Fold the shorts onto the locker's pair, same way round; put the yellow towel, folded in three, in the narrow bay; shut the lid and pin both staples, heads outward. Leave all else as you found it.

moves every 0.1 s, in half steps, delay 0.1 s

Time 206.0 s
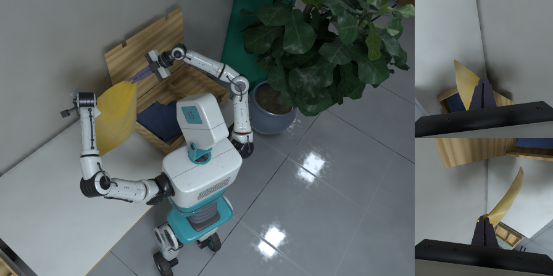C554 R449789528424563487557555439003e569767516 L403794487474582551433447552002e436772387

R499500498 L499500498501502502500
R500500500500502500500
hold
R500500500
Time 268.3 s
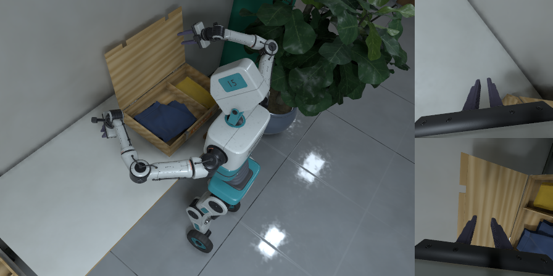C554 R503812638430557542545582465042e623794614 L409878512465591523470466589019e467825430

R524510481500498500500
R522512480498498501500
R524512481498498501500
R522512483e519526508
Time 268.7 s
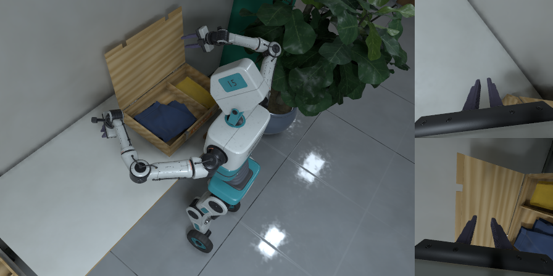C554 R508814634428556541545582465042e628797614 L409878512465591523470466589019e467825430

R522512483500498500500
R522514483
R524512481498498501500
R522514483498498501500
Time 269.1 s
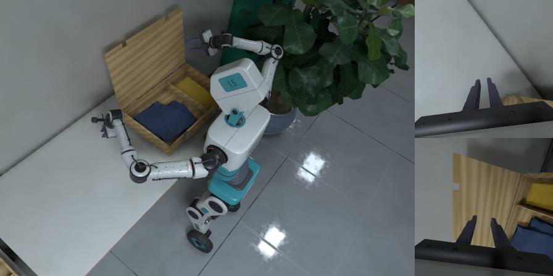C554 R513817630428556540545582465042e633803615 L409878512465591523470466589019e467824430

R519514485
R516512488
R513508490498498501500
R509506493
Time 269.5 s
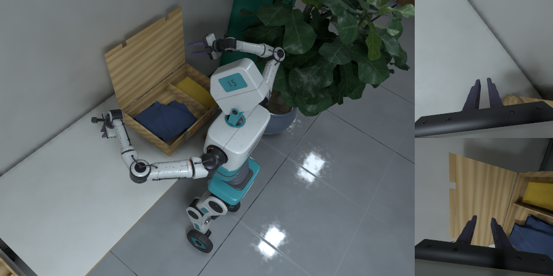C554 R517820627427556539544583466042e636806616 L409878512465591523470466589019e467824430

R505504496500500500500
hold
hold
hold
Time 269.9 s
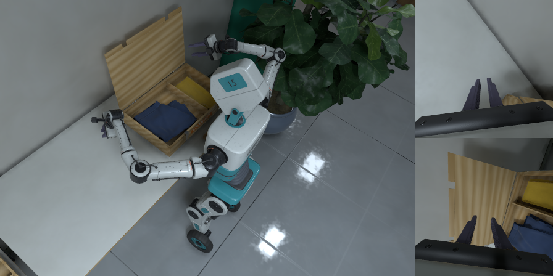C554 R518820626427556539544583466042e637807616 L409878512465591523470466589019e467824430

R492494506500500500522
R484486512499500498500
R475480520499502496500
R467474526
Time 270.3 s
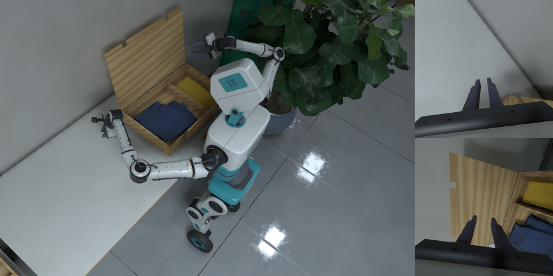C554 R515818628427557539545582465042e635805616 L409878512465591523470466589019e467824430

R464472528500504497500
R464474528499504496500e459460494
R464474528501502494500e460462491
R464474528502502496500
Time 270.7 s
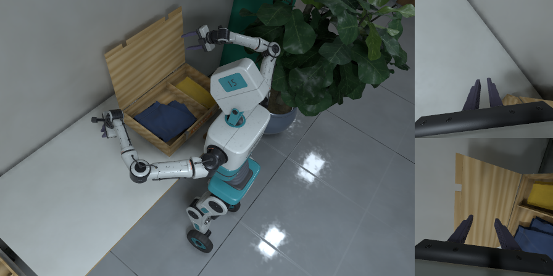C554 R506811635431560540548580464064e624795614 L409878512465591523470466589019e467824430

R462478530500504497500
R462480530500504497500
R462482530499504496500
R461484531499504496500
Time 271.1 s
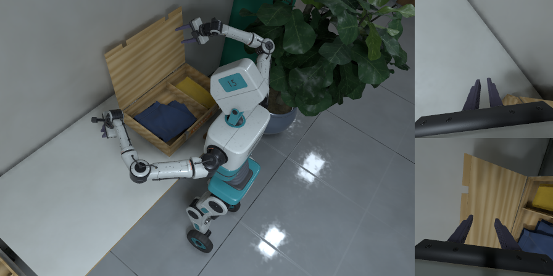C554 R498807642434562542550578462064e613790613 L409878512465591523470466589019e467825430

R459488532502504496500
R459492535502504496500
R459494535500504497500
R459496532499502498500
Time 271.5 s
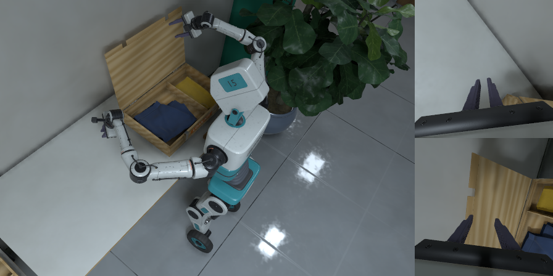C554 R490805649437565544551576461064e603788611 L409878512465591523470466589019e467825430

R458496533500502497500
R458496533
R458496533502502499500
R458498533500504497500
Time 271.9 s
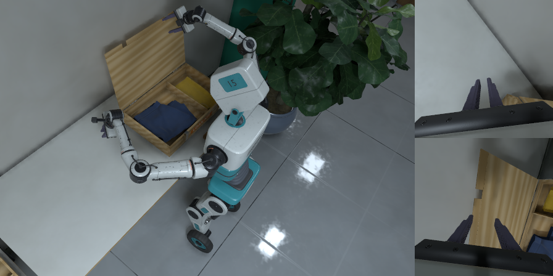C554 R479804657440567544553575460064e586788607 L409878512465591523470466589019e467825430

R459502532
R461508531502502499500
R467522529
R472534522
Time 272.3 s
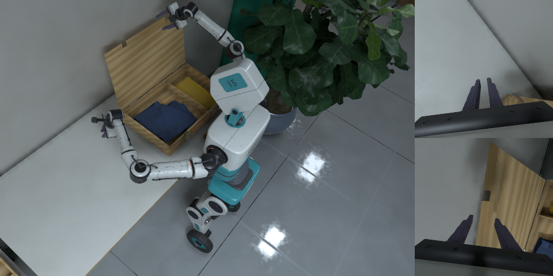C554 R470807663442568544554573459064e570792601 L409878512465591523470466589019e467825430

R482538516
R489534509
R497526505
R498518501
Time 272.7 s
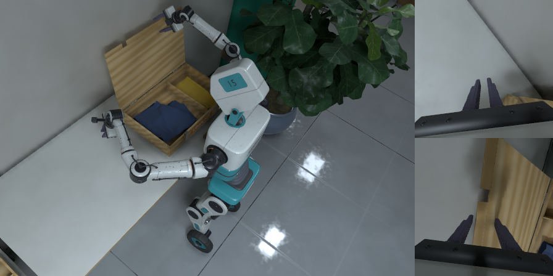C554 R468814665441567545553574459064e569795602 L409878512465591523470466589019e467825430

R501510502
hold
hold
hold
R502498496
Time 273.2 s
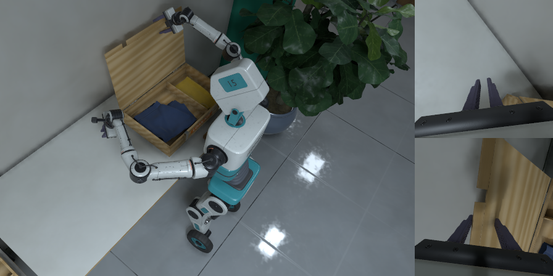C554 R468816665441567545553574459064e570796603 L409878512465591523470466589019e467825430

R507496492501500502500
R513494490
R516494488502500503500e538482513
R519496485504500505500
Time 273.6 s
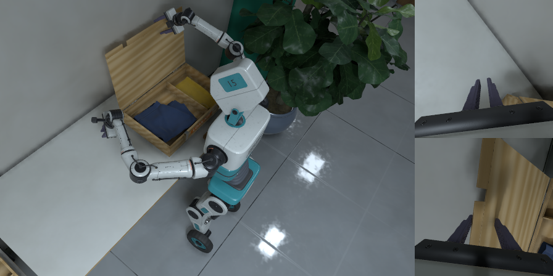C554 R470815663440566546552575460064e576793605 L409878512465591523470466589019e467824430

R522496483504500505500
R524498481504500505500
R524498481504500505500
R524498481502500503500
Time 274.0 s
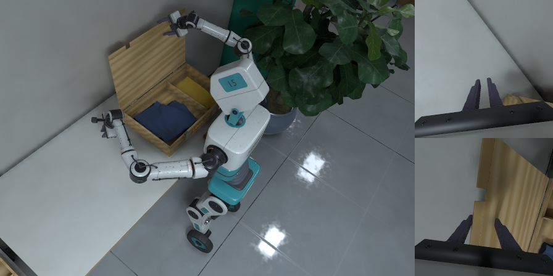C554 R474814660438562549549579462064e585791608 L409878512465591523470466589019e467824430

R524500481502500503500
R524500481502498503500
R522500483502498503500
R522500483504500505500
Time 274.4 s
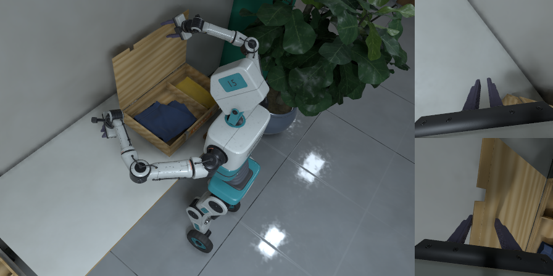C554 R479813656436558550546581465064e594790611 L409878512465591523470466589019e467824430

R522500483504500505500
R522500483504500505500
R522502483504500505500
R524502481502500503500
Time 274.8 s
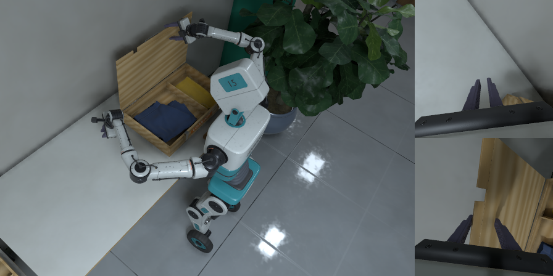C554 R485813652433553552542585468064e604790612 L409878512465591523470466589019e467824430

R524502481502500503500
R522502483504500505500
R522502483504500505500e530502502
R522502483e527500499
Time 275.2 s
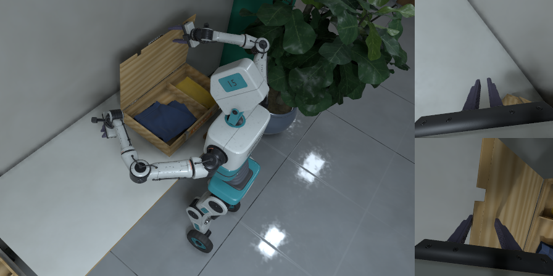C554 R490814648431549554539587470064e611791613 L409877512465591523470466589019e467824430

R522502483e523502500
R520504484e521504501
R520504484e521504501
R522504483e521504501
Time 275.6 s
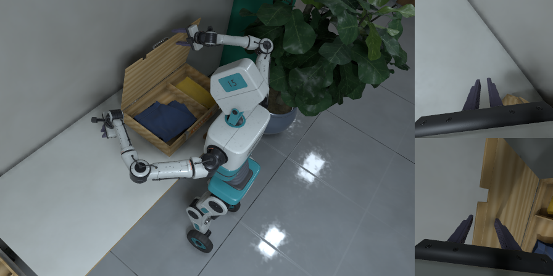C554 R495814644431549554539587470064e616792614 L409878512465591523470466589019e467825430

R522504483e521504501
R520504484497498500500
R520504484497496500500
R520504484498496501500
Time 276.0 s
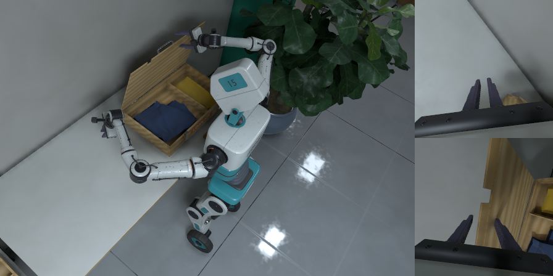C554 R500815640431550552539587469064e619793614 L409878512465591523470466589019e467824430

R520506484498496501500e520526510
R520506484e517526509
R520508484497498500500
R522506483497496500500
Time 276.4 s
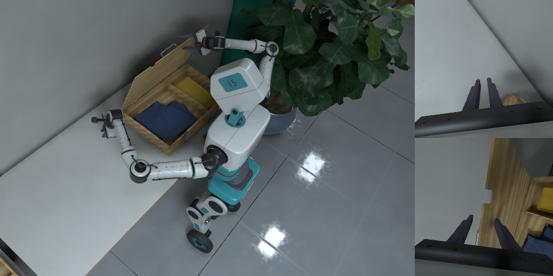C554 R505817636429550550540586469064e625798616 L409878512465591523470466589019e467824430

R522506483498496501500
R520508484498496501500
R520508484
R520508484497498500500
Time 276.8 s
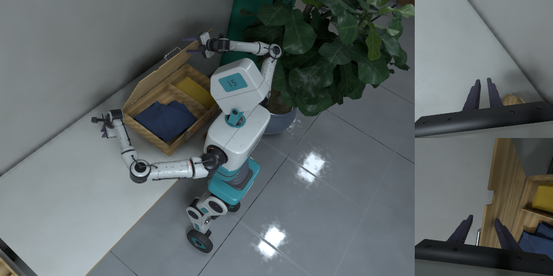C554 R510819632428551547540586469064e630802616 L409878512465591523470466589019e467824430

R519508485497496500500
R517508486
R516506488498498501500
R511504491
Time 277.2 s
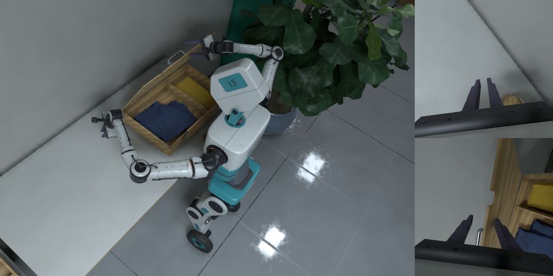C554 R514820629427552545541586468064e634806616 L409878512465591523470466589019e467824430

R508504494500498500500
hold
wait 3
R497500502 B499500500
R495500504 B498500500
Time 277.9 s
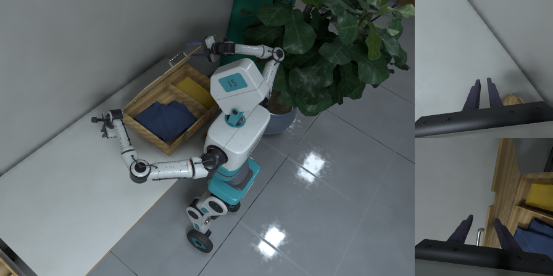C554 R515821628427552544541585468064e635807616 L409878512465591523470466589019e467824430

R492500503 B496500500
R491500505 B495500500
R489500506 B494500500
R487498510 B494500500
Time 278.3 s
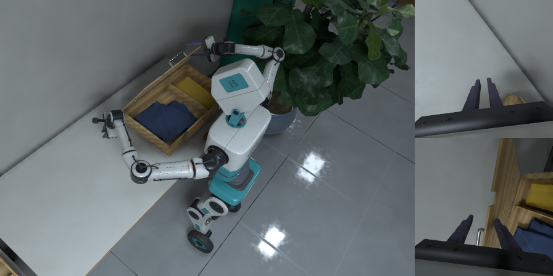C554 R515821628427552544541585468064e635806615 L411877511465591523470466589019e469824429

R485498510 B492500500
R483500511e492488499 B491500500
R485500510 B490500500
R483500514 B490500500
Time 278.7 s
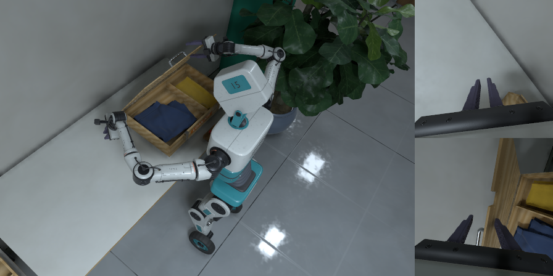C554 R515821628427552544541585468064e636804613 L414877509465591523470466589019e472824426

R481500515 B489500500
R478500514 B487500500
R477500516 B486500500
R477498516 B486500500
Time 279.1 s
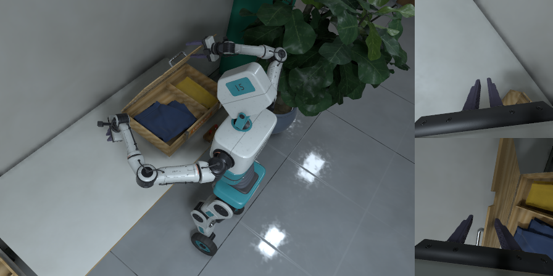C554 R515821628427552544541585468064e637802610 L418878506465591523470466589019e477824423

R477498516 B486500500
R475498517 B485500500
R474498518 B485500500
R474498518e480488498 B484500500
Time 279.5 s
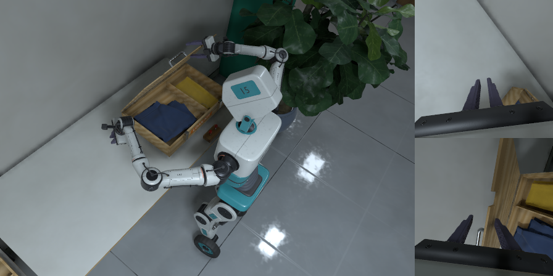C554 R515821628427552544541585468064e638800607 L424878502465591523470466589019e482824420

R472500519e480488498 B484500500
R474500518 B484500500
R474500518 B484500500
R472500519 B483500500
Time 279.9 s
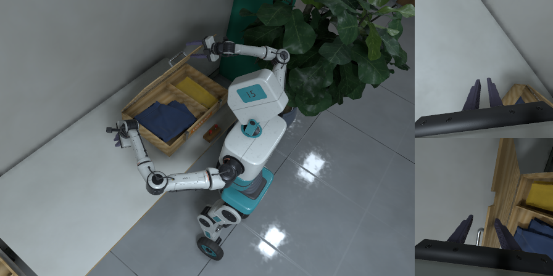C554 R515821628427552544541585468064e639798602 L430877498465591523470466589019e488824416

R472500519 B483500500
R472498519 B483500500
R472498519 B484500500
R474498518 B484500500
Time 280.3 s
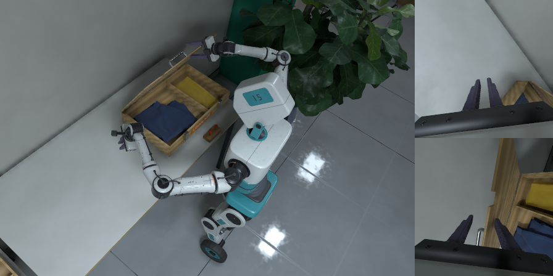C554 R515821628427552544542585468064e639797598 L436877494465591523470466589019e495824411

R474500518 B484500500
R475500517e476492496 B485500499
R475498517 B486500499
R475498517 B486500500
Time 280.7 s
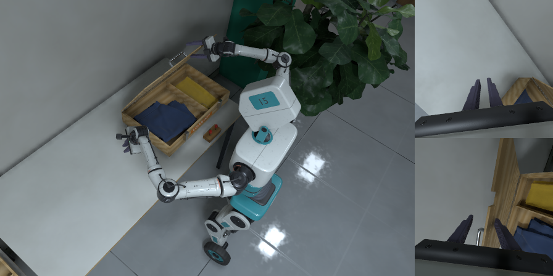C554 R516821628427552544541585468064e639796594 L442877490465591523470466589019e500825408

R478500517 B486500501
R480500516 B487500500
R480500513 B488500500
R480500513 B489500500
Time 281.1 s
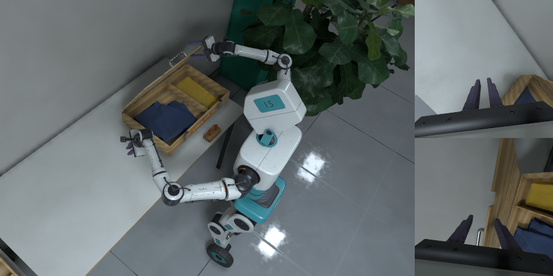C554 R516821628427552544541585468064e639796590 L447877487465591523470466589019e505824404

R481500512 B490500500
R483500511 B490500500
R485500510 B491500500
R487498510 B493500500
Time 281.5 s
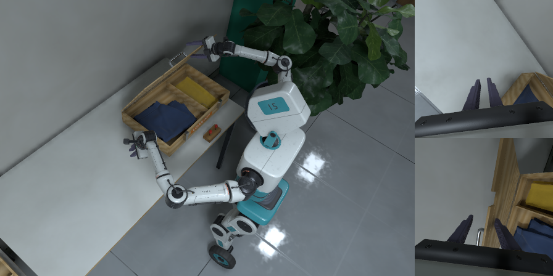C554 R516821628427552544541585468064e639797587 L450878484465591523470466589019e509825402

R489498509 B494500500
R491498507 B495500500
R494500505 B496500500
R495500504 B497500500
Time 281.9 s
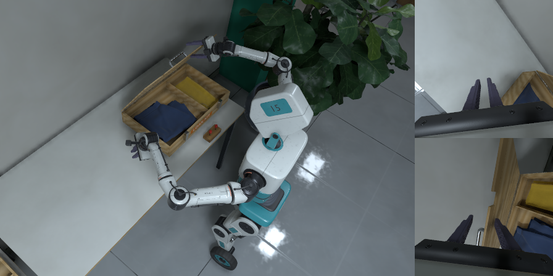C554 R516821628427552544541585468064e638797585 L453877483465591523470466589019e510825401

R495500504 B498500500
hold
hold
hold
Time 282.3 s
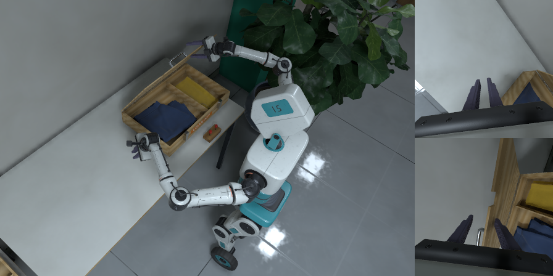C554 R516821628427552544541585468064e638797585 L453877482465591523470466589019e511825400

R503504498
R508506494498498501500
R516510488
R522512483497496500500
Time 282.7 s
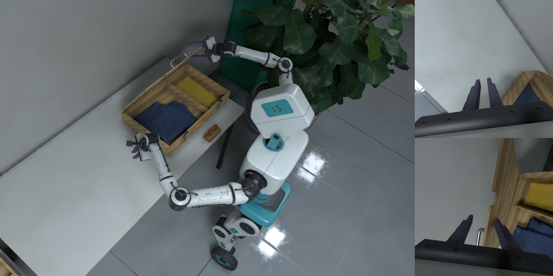C554 R517822627426552543541585468064e639797586 L453878482465591523470466589019e511825400

R528514478497496500500
R533516474497496500500
R535520473496496498500
R533520474494494499500
